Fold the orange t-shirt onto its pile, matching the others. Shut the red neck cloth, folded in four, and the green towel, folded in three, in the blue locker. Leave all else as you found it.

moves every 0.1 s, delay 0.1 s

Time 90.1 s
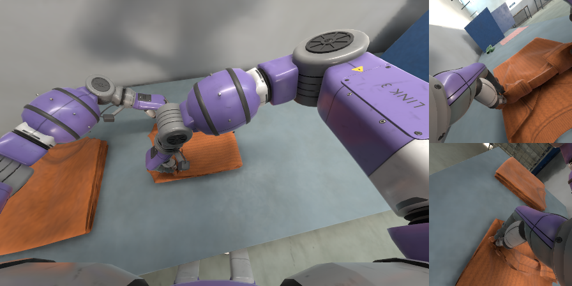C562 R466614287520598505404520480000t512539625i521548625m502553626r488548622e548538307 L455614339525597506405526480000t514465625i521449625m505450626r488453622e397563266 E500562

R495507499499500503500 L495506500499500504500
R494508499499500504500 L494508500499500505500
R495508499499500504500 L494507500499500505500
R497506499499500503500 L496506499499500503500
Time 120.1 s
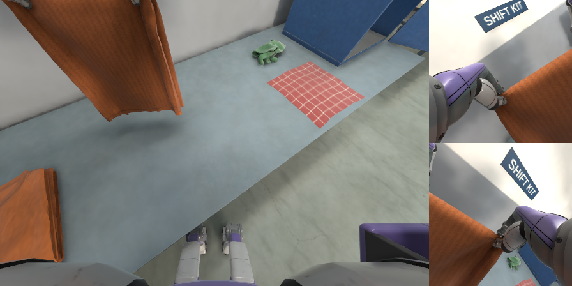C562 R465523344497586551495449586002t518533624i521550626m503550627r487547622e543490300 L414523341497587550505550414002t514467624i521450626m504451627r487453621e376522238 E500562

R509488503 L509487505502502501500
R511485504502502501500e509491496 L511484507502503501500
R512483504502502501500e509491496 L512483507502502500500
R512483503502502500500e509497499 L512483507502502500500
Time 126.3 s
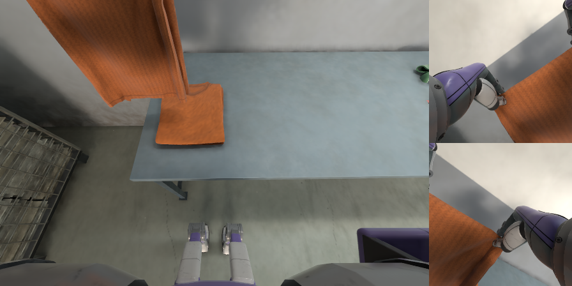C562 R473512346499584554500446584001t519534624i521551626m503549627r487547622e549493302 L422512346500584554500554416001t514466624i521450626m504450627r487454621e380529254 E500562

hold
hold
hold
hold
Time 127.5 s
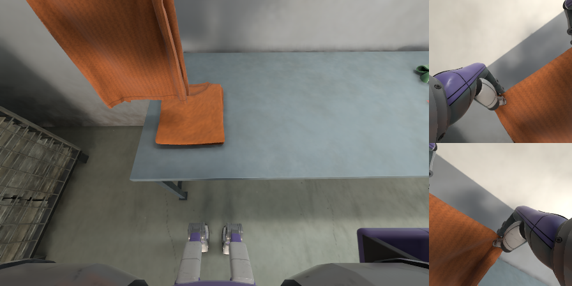C562 R473512346499584555500445584001t519534624i521551626m503549627r487547622e549493302 L422512346500584554500554416001t514467624i521450626m504450627r487454621e380529254 E500562

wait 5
R503500505 L503500505
R506500511 L506500511
R510501518501500500500 L509501517501499500500
R512501522 L511501521
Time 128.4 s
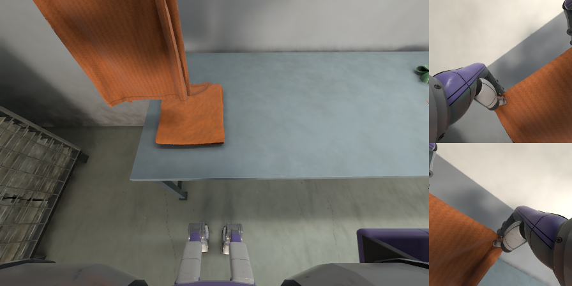C562 R474512350499584555500445584001t519534624i521551626m503549627r487547622e550494302 L424512349500584554500554416001t514466624i521450626m504450627r487454621e381530258 E500562

R513501524501499500500 L513501523501499500500
R513501525 L513501524502499500500
R512502524502499500500e512505501 L512502523
R511502523e509502500 L511502522
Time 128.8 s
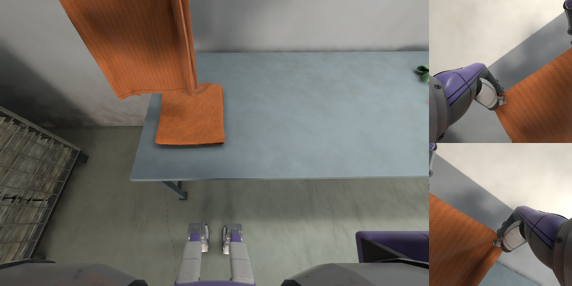C562 R480513360499583556499444583001t520534624i521551626m503548626r487547622e555497303 L429513359500583556501556417001t514466624i521450626m504450627r487454621e387533269 E500562

R512502523 L511503523501499500500
R512503524501500500500 L511504523502499500500
R511503524 L511502523
R511503523502499500500 L510503523501499500500
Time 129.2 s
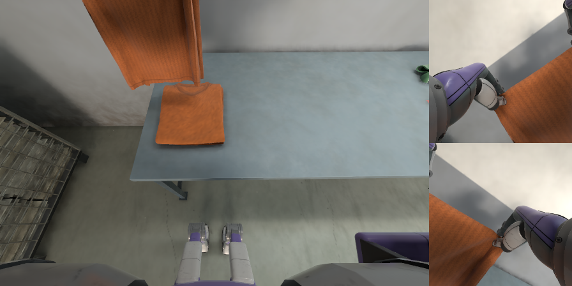C562 R485514371499582557498443582001t520534624i521551626m503548626r487547622e558499304 L434514369499582557501557418001t514466624i521450626m504450627r487454621e393534277 E500562

R511503523 L511504523502499500500
R511504523 L511504522
R511504524501500500500e502504501 L510504523502499500500
R511504525502500500500e502505501 L510504524
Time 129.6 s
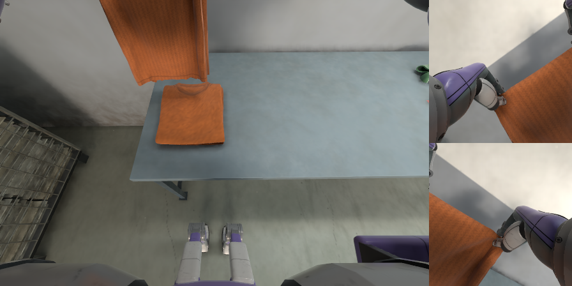C562 R489516381499581558498442581000t520534624i521551626m503548626r487547622e560502304 L438515380499581558502558419001t514466624i521450626m504450627r487454621e399536284 E500562

R510504525e501506501 L510505525502499500500
R511506526502499500500e500507502 L511506526
R511507527e499508502 L511507526502500500500
R511509527502500501500e498509502 L511508526502500500500
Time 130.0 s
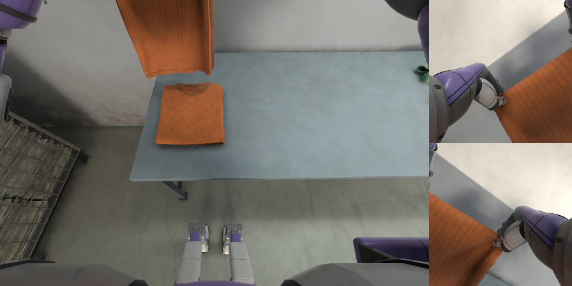C562 R494518392499580560497440580000t520534624i521551626m503548626r487547622e560504305 L443518391498580560503560420001t514466624i521450626m504450627r487454621e407536291 E500562

R510509526503500501500 L510509526502500500500
R509510525 L510509525502499500500
R509510524502500500500 L509511523502499500500
R509511522502500500500 L508512521502500500500
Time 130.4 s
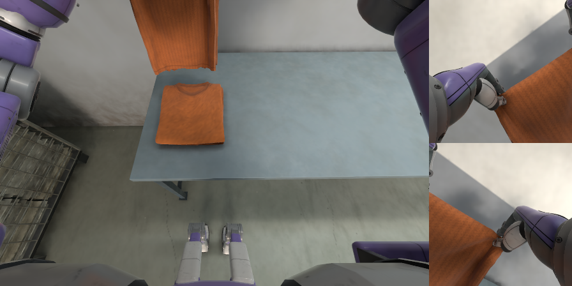C562 R498522404498579562498438579000t520534624i521551626m503548626r487547622e558508306 L447522402498579562503562421001t514466624i521450626m504450627r487454621e415537296 E500562

R506512519502500500500 L506513519502500500500
R504513516502500500500 L505513517502499500500
R503516514502500500500 L503516514502499500500
R502518511 L502518511
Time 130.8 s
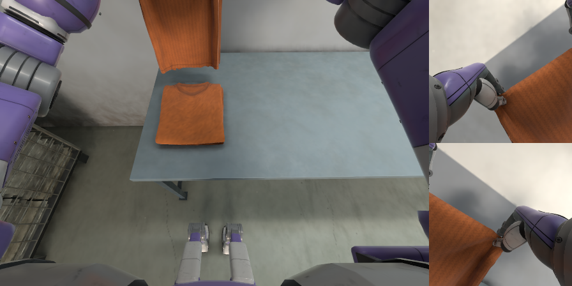C562 R501527412498577564497436577000t520534624i521551626m503548626r487547622e555513307 L450527410498577563503563423001t514466624i521450626m504450627r487454621e421538299 E500562

R502523509 L501523509e503507500
R501525508 L501524507
R500522505e496509500 L500522505
R500516503 L500516503
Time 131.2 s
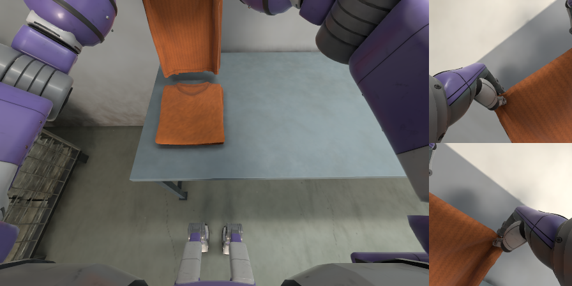C562 R501537416498577564497436577000t520534624i521551626m503548626r487547622e552519308 L450537414498577564503564423001t514466624i521450626m504450627r487454621e423541299 E500562

R501508501 L500508501
L500503500
hold
hold
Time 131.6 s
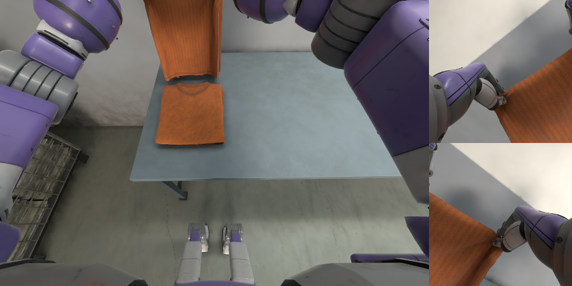C562 R501541416498577564498436577000t520534624i521551626m503548626r487547622e551520308 L450541415498577564503564423001t514466624i521450626m504450627r487454621e424543299 E500562

hold
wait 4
L500500499
R500500496 L500500495
R500500490 L500500490
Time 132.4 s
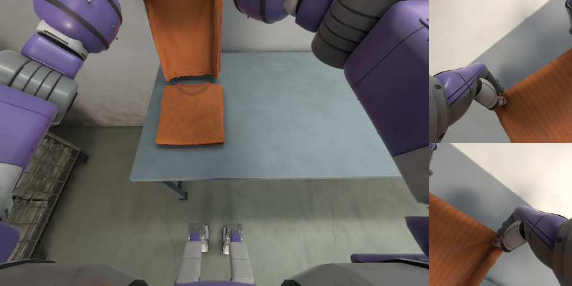C562 R501541416498577564498436577000t520534624i521551626m503548626r487547622e551520308 L450541415498577564503564423001t514466624i521450626m504450627r487454621e424543299 E500562

R501501483499499500500 L500501484499501500500
R501501479498499500500 L500502479
R501502479 L500502478498500500500
R500503478498500500500 L500503478
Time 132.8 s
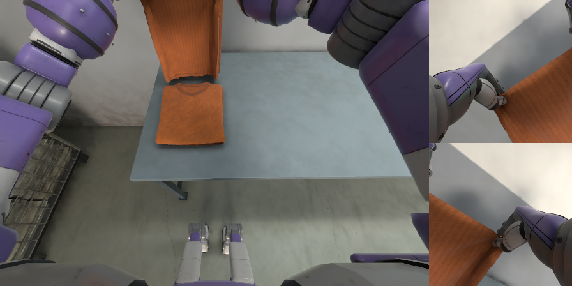C562 R502541410498577563497437577000t520534624i521551626m503548626r487547622e558520308 L450541408498577563503563423001t514466624i521450626m504450627r487454621e419546296 E500562

R500504478e516495497 L500504478498500500500
R501504479498500500500e515496497 L500504478497500500500
R501504478497500500500e514498497 L500504478
R500505478497500500500 L501506478498500500500
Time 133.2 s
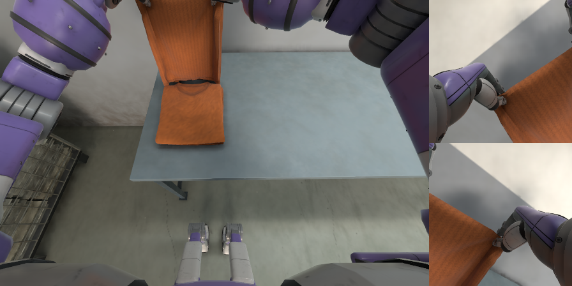C562 R502543400497579562497438579000t520534624i521551626m503548626r487547622e565519306 L450543398498579561503561421001t514466624i521450626m504450627r487454621e413549291 E500562

R501505479498500499500 L500506479498500500500
R501507479497500499500 L501507479497500500500e488501490
R501508480497500500500 L501508480497500500500
R501509480 L500508481498500500500
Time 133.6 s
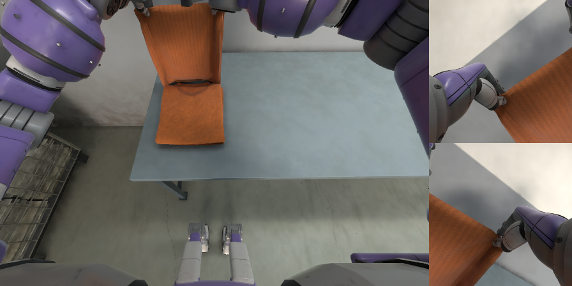C562 R502545391498581559496441581000t520534624i521551626m503548626r487547622e571520305 L451546389498581559503559419001t514466624i521450626m504450627r487454621e408551287 E500562

R500511481498500500500 L500510482498500500500
R500511482498500500500 L500511482498500500500
R501513483498500500500e506502498 L500513482498500500500
R501514483498500500500 L500514483498500500500
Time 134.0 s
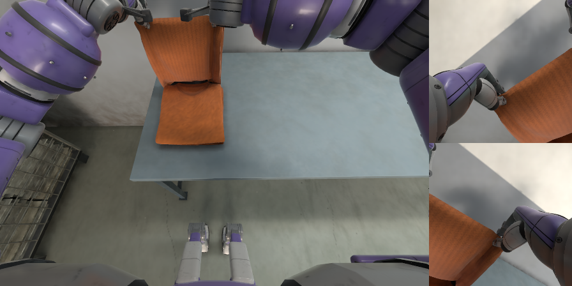C562 R502550382497582557497443582000t520534624i521551626m503548626r487547622e574522304 L451550381498582557503557418001t514467624i521450626m504450627r487454621e404553282 E500562

R500515484498500500500 L501515484497500500500
R501516485497500499500 L501516485
R500514488 L500514487
R500510491499500500500 L500510491499500500500
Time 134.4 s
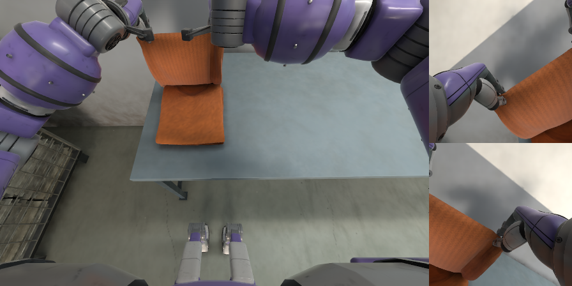C562 R503557375498584554496446584000t520534624i521551626m503548626r487547622e577524303 L451557373498584554503554416001t514467624i521450626m504450627r487454621e401556277 E500562

R500505495 L500505496
L500501499499500500500
hold
hold
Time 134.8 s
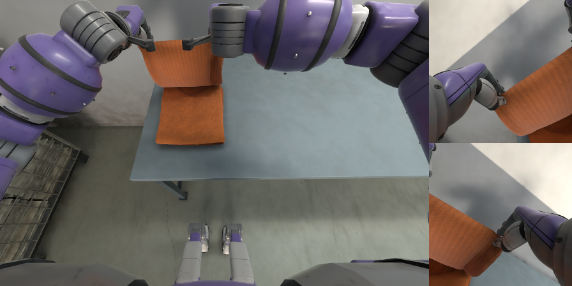C562 R503559373498584553496447584000t520534624i521551626m503548626r487547622e577526303 L451560371499585553503553415001t514467624i521450626m504450627r487454621e400557275 E500562

R500500500 L500500500
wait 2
R500503497499500500500 L500503496
R500507493 L501506492499499500500
R501511488499500500500e503502499 L501510488
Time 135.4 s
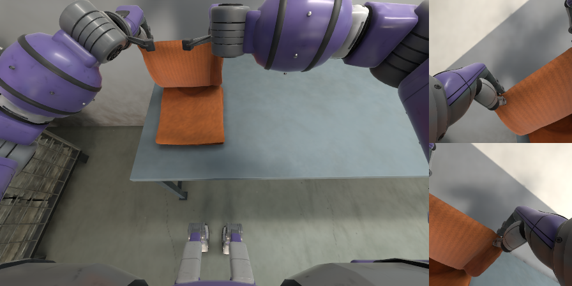C562 R503560372498585553496447585000t520534624i521551626m503548626r487547622e577526303 L451560370498585553502553415001t514467624i521450626m504450627r487454621e400558275 E500562

R501513485499500500500 L501513486498500500500
R501513484498500500500 L501515485
R501514484 L501514484498500500500
R501515485498500499500 L501514484e494501490
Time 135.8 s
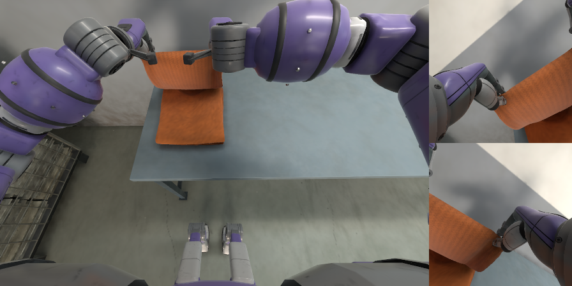C562 R503565366498586551497449586000t520534624i521551626m503548626r487547622e579528303 L452565365498586551503551414001t514467624i521450626m504450627r487454621e398560271 E500562

R501515484498501499500 L501515484498500500500e494501490
R500515484498501500500 L501516484498500500500e495503490
R500516484498500500500 L501515484498499500500e496504490
R501515485498500500500i496471484 L501514485498499500500
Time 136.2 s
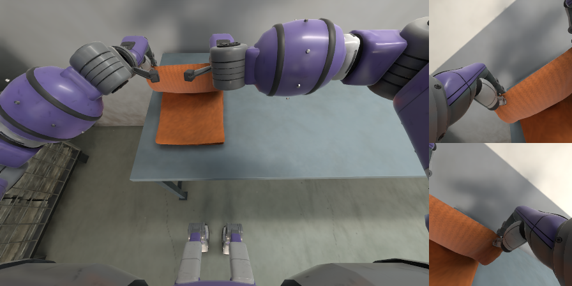C562 R503572359498587549497451587000t520534624i521551626m503548626r487547622e579532302 L452572357498587549503549413001t514467624i521450626m504450627r487454621e396561267 E500562

R501514485498500500500 L502514485498500500500
R501516484 L501516484
R501515484499500500500e501506499 L501515484499500500500
R501515484 L501516484
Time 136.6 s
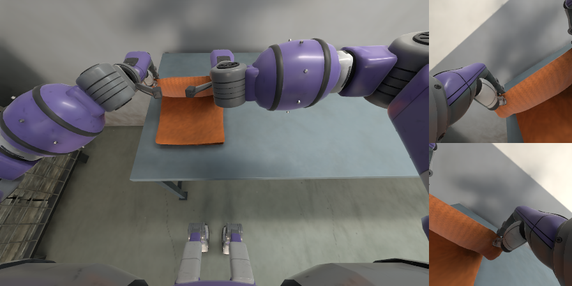C562 R504578353498588547497453588000t520534624i521551626m503548626r487547622e580536301 L453578351498588547503547412001t514467624i521450626m504450627r487454621e394562262 E500562

R501514485 L501515485
R501515484 L501515485
R501515484 L501515484
R501516484 L501515484
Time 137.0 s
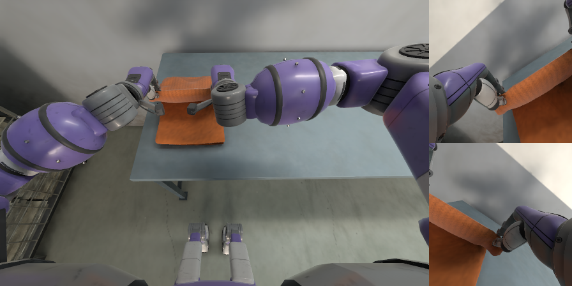C562 R504585346498588547497453588000t520534624i521551626m503548626r487547622e580539300 L453585344498588547503547412001t514467624i521450626m504450627r487454621e393564257 E500562

R501516484 L501516484
R500515485e498508499 L500516485
R500516484e497508499 L501516484e497500489
R501515485 L501515485
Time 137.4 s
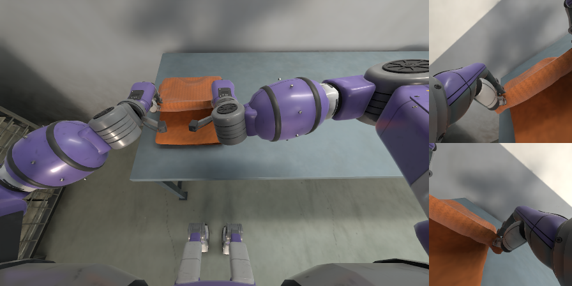C562 R505591339498588547497453588000t520534624i521551626m503548626r487547622e580544299 L454591337498588547503547412001t514467624i521450626m504450627r487454621e391566251 E500562

R501516485501500500500 L500516485501500500500
R500517484503500500500 L500517485503500500500
R500517483505500500500 L500517484506499500500
R500516484507500500500e493516496 L500517484507499501500
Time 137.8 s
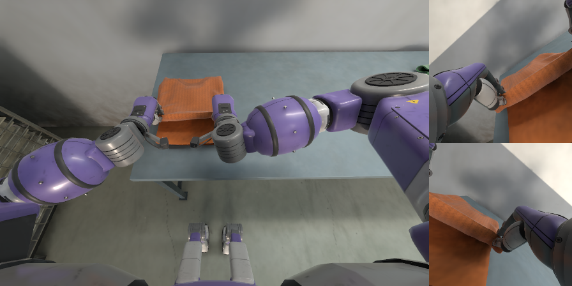C562 R505599332498587549497451587000t520534624i521551626m503548626r487547622e579550298 L454599331498587549503549413001t514467624i521450626m504450627r487454621e390567246 E500562

R501517484507500500500e492516496 L501518484507500501500
R501518486508500500500 L501517486508500500500
R500518486509500500500e494523490 L500517486509500500500
R500514489509500500500e496523489 L500514488509500500500
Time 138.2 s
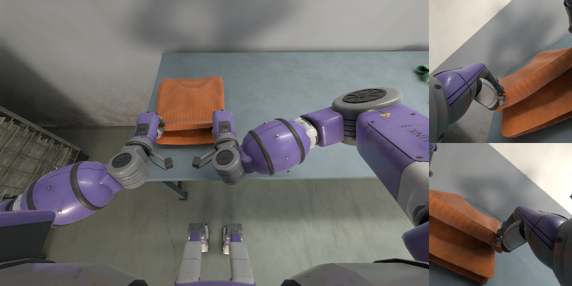C562 R505606326498582558497442581000t520534624i521551626m503548626r487547622e576557295 L454606324497581558503558419001t514467624i521450626m504450627r487454621e391570238 E500562

R500510491508500501500e497519490 L500511491508500500500
R501506495e499510494 L500506495
R500502498502500500500
R500500500
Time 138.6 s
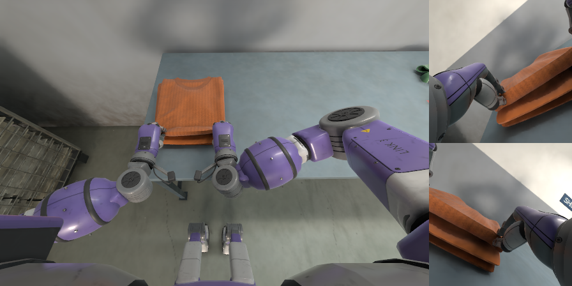C562 R505610323497575566497434575000t520534624i521551626m503548626r487547622e575565292 L454610321498575567503567426001t514466624i521450626m504450627r487454621e393572233 E500562

hold
hold
hold
R500501498 L500501498501500500500
R500502496501500500500e502508494 L500502496502500501500
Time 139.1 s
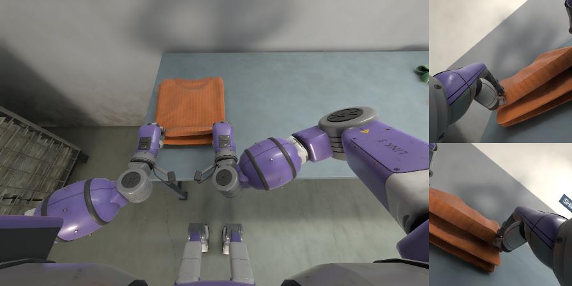C562 R505610323498574567497433574000t520534624i521551626m503548626r487547622e575565292 L454610321497575567503567426001t514466624i521450626m504450627r487454621e393572233 E500562

R499503493503500500500e502512491 L500503494503500501500
R499504492504500500500e500513490 L499503492504500500500
R499504493503500500500e500511491 L499504493503500500500
R500503495502500500500e501508493 L499504495502500500500
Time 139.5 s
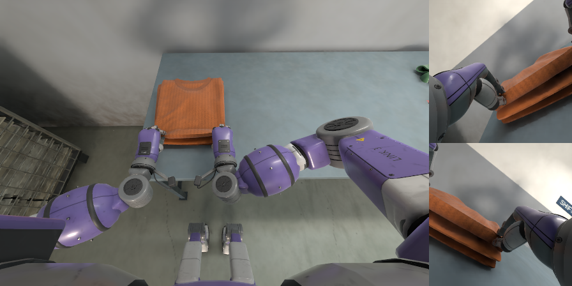C562 R505611320498572570497430572000t520534624i521551626m503548626r487547622e575569288 L454611318497571570502570429001t514466624i521450626m504450627r487454621e393573231 E500562

Re501505496 L500502497
R500501499
hold
hold
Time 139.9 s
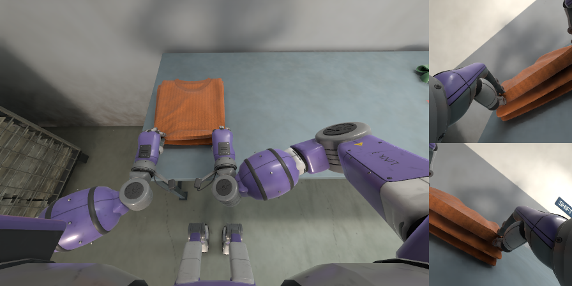C562 R505612319498571571497429571000t520534624i522551626m503548626r487547622e575571287 L454612317497570571502571430001t514467624i521450626m504450627r487453621e393573230 E500562

hold
Rt501543477m502486491 Lt507457478i496528485r501504498
Rt500532485i498482491m501494494r500506501 Lt505467485i498517491m501507494r500498500
Rt496508497i499504500m500512500r499518502 Lt502491497i500495500m500491498r499485501
Rt495489500i500517499m500518500r500521501 Lt501509500i500481500m500478501r500476502
Rt496485500i501519499m501515499r500520500 Lt501513500i500480500m500482499r500482500
Rt497483501i501517498m501515499r501510498 Lt501516501i500482498m500485499r501489499
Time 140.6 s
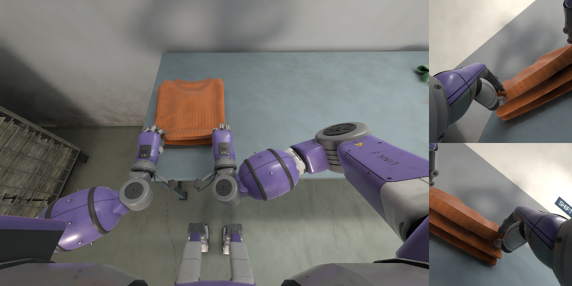C562 R505612319498571571497429571014t516533624i521561626m503562626r487565623e575571286 L454612317497570571502571430015t515467623i521439626m504436627r487435623e393573230 E500562

Rt499492500i500508499m501507499 Lt500508500i500493499m500496498r501496499
Rt500499500i500501500 Lt500502501i500499500m500499500
Ri500498500 Li500502501
Rm500499500
Ri500499500 Li500501500m500501500
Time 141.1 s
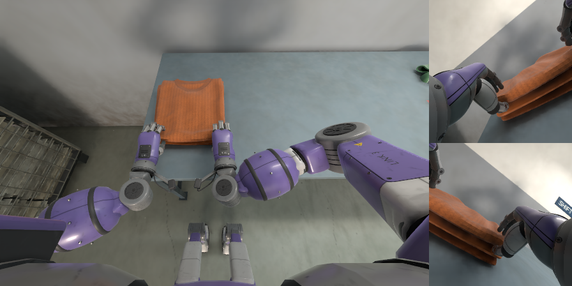C562 R505612319498571571497429571035t515522624i521572625m504572625r488571621e575571287 L454612317497570571502571430034t515478625i521428626m504428625r488429622e393573230 E500562

R500499497 L500499498
R500498494500500501500e503505493 L499498494
R500497489499500501500e506510488 L499497489499500499500
R501497486498500500500e506512486 L500497486498500499500
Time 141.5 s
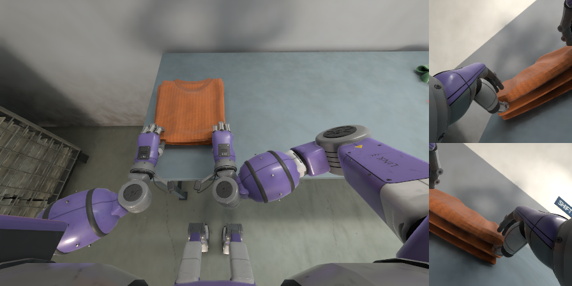C562 R505611317497571570498430571034t515523624i521571625m504571625r488572621e576572285 L454611315497571571502571429034t515478625i521429625m504429625r488429622e392572229 E500562

R501498485498500500500e506513485 L501498485498500500500
R500497485498500500500e505512484 L501498485497500500500
R500497485496500500500e506512483 L501496485496500500500
R501496486494500500500e506510484 L501495486494500500500
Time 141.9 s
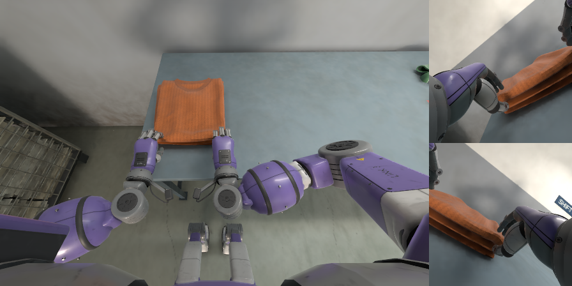C562 R505610310497574567498432574034t515523624i521571625m504571625r488572621e579578279 L454610309498574568503568426034t515478625i521429625m504429625r488429622e390570227 E500562

R501494486493500500500e506510484 L500494487493500500500
R500493487493500500500e504509485 L500493487492500500500
R500494489494500500500e502507488 L500494489493500500500
R500495493496500499500e501505491 L500495493496500500500
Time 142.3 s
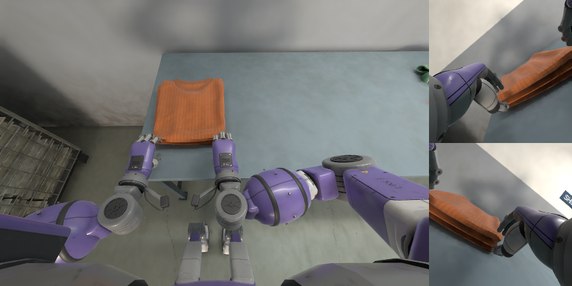C562 R505608304497580559498441580034t515523624i521571625m504571625r488572621e581582272 L454608302498580559503559420034t515478625i521429625m504429625r488429622e388565226 E500562

R500497496 L500497497498500500500
hold
L500500500
hold
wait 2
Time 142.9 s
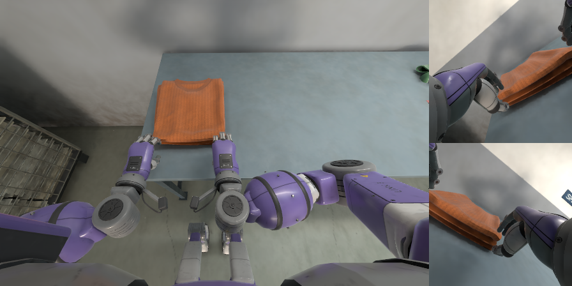C562 R505607303498582557497443582034t515523624i521571625m504571625r488572621e581583270 L454607301498582557503557418034t515478625i521429625m504429625r488429622e387564226 E500562

B500498500
B500497500
B500495500
B500494500
B500493500
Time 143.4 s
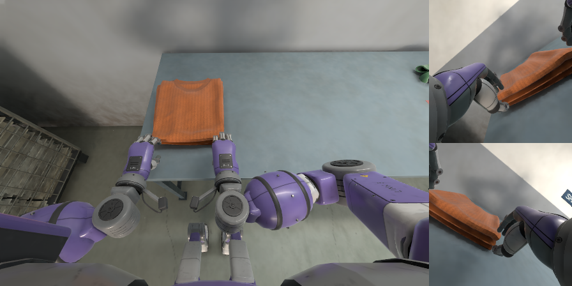C562 R505607303498582557497443582034t515523624i521571625m504571625r488572621e581583270 L454607301498582557503557418034t515478625i521429625m504429625r488429622e387564226 E500562

B500492500
B500491500
B500490500
B500489500
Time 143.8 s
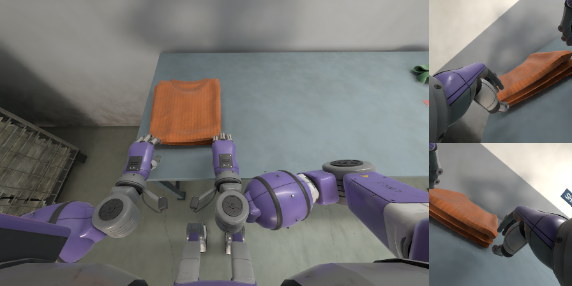C562 R505607303498582557497443582034t515523624i521571625m504571625r488572621e581583270 L454607301498582557503557418034t515478625i521429625m504429625r488429622e387564226 E500562

B500487500
B500486501
B500484501
B500483500
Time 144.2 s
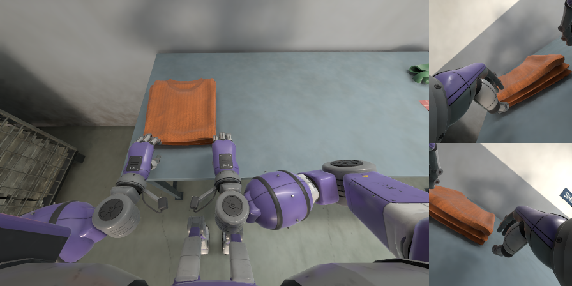C562 R505607303498582557497443582034t515523624i521571625m504571625r488572621e581583270 L454607301498582557503557418034t515478625i521429625m504429625r488429622e387564226 E500562

B500482500
B500482500
B500481500
B500479500
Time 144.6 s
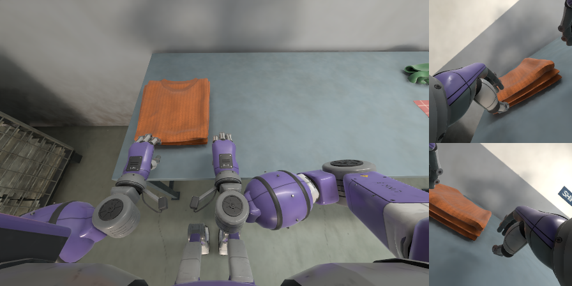C562 R505607303498582557497443582034t515523624i521571625m504571625r488572621e581583270 L454607301498582557503557418034t515478625i521429625m504429625r488429622e387564226 E500562

B500478500
B500477501
B500476501
B500475500
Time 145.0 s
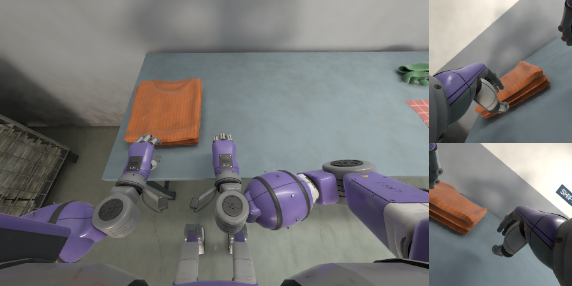C562 R505607303498582557497443582034t515523624i521571625m504571625r488572621e581583270 L454607301498582557503557418034t515478625i521429625m504429625r488429622e387564226 E500562

B500474500
B500473500
B500471501
B500471501
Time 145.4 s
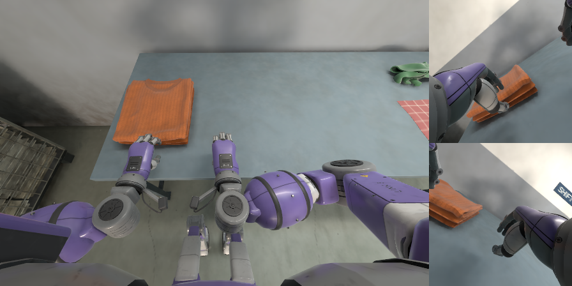C562 R505607303498582557497443582034t515523624i521571625m504571625r488572621e581583270 L454607301498582557503557418034t515478625i521429625m504429625r488429622e387564226 E500562

B500470500
B499469500
B499468500
R501500500 B500468501
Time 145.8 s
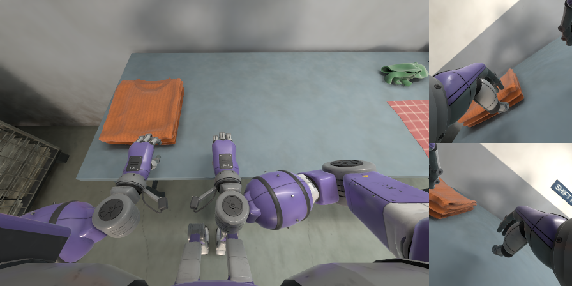C562 R505607303498582557497443582034t515523624i521571625m504571625r488572621e581583270 L454607301498582557503557418034t515478625i521429625m504429625r488429622e387564226 E500562

B500467501
B500466500
B500466500
B500465500
